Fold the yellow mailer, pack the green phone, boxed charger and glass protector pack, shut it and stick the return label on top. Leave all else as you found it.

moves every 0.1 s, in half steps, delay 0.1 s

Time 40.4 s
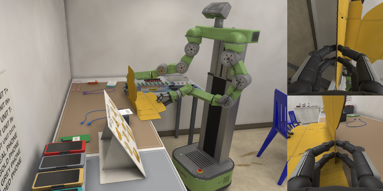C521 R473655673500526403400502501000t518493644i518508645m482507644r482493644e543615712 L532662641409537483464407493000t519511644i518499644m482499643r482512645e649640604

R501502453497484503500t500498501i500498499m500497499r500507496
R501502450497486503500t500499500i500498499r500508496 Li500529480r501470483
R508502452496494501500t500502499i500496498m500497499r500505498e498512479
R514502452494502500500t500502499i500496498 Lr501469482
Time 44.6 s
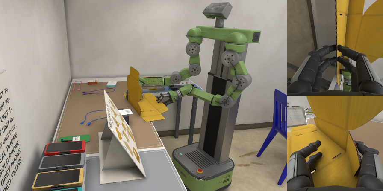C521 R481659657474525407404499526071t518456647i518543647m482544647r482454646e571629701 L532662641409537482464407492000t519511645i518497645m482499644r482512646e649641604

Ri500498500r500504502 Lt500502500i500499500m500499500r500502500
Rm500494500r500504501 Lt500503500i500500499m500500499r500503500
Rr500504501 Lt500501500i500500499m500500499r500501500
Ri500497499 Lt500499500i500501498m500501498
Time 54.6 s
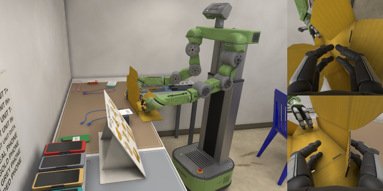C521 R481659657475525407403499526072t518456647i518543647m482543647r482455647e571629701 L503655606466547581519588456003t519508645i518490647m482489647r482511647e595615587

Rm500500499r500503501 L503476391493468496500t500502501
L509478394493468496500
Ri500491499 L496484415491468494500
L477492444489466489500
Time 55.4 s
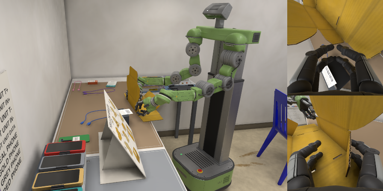C521 R481659657474525407403499526072t518456647i518544647m482544646r482456646e571629701 L493650576441562553546579459005t519511646i518490647m482489647r482511647e597612581

L447528549500502503500
L492526554509518511500
L529524551513528515500
L543516545516532515500
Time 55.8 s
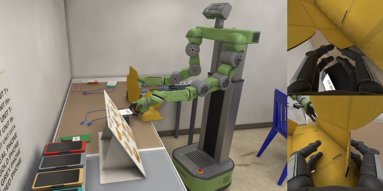C521 R481659657475525407403500526072t518456647i518543647m482544647r482455646e571629701 L485654584442560555544580459005t519511646i518490647m482489647r482511647e591611583

Ri500492499 L547514546516530513500
L546512553513528510500
L539510563509524506500i500500499
L529506573506516503500
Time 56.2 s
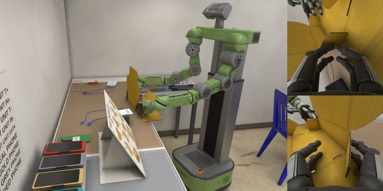C521 R481659657475525407403499526072t518456647i518544646m482544647r482456646e571629701 L495656594449549571528587460004t519511646i518490647m482489647r482511647e595616583

L511506578503508500500i500496501
L491506581i500491504
Ri500490500m500498500 L467510577i500492504
Rr500502502 L450504551i500498501m500494502
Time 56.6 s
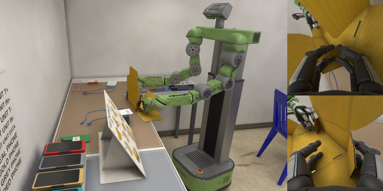C521 R481659657475525407403499526073t518456647i518545646m482545647r482456646e570629701 L498657611454547576524588460006t519511647i518489646m482492646r482511647e598620590

L468474519
Rm500498499 L506436491503502503500t500501500i500499500m500495501r500501500
L532412470504502504500t500507500i500494500m500487502r500507500
L543418459506502503500t500512500i500489500m500482501r500512500
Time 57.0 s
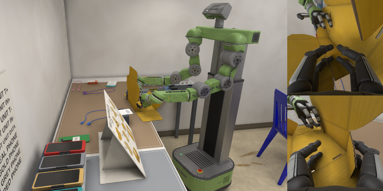C521 R481659657475525407403500526072t518456647i518543647m482544646r482455647e570629701 L495649614454545577522589461008t519512647i518488647m482488647r482511647e595617591

Rm500498500 L552448444503498500500m500489500r500512500
Rm500497500r500503501 L563484427500496497500m500496499
L571508416496496496500m500501499r500503500
L574514413494496494500m500502500
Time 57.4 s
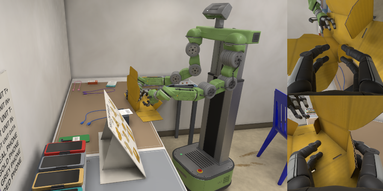C521 R481659657475525407403499526072t518456647i518544647m482545646r482456647e570629701 L507640602453545576523589462029t519523647i518478647m482475647r482524647e604617589

L574514413494494494500r500499500
L574516413494494494500m500501500
Rm500496500 L573518414494494494500
Ri500492499 L573524417494494494500
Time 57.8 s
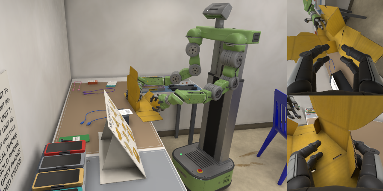C521 R481659657475525407403499526072t518456647i518544647m482545646r482456647e570629701 L522643584450549572528587459030t519523647i518477647m482477647r482523647e613618586

L569544430497492497500
L562570446499490499500
Rm500496501 L549594464501490499500
L534604477503492500500
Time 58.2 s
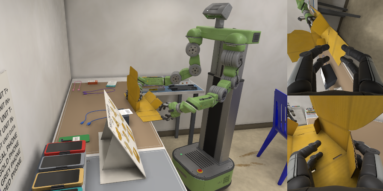C521 R481659657475525407403499526072t518456647i518544646m482545646r482456647e570629701 L535653571447551567531586460030t519523647i518477647m482477647r482523647e621621584

L520612488
Rm500495500 L506612494500498500500
L499582499
L497540500
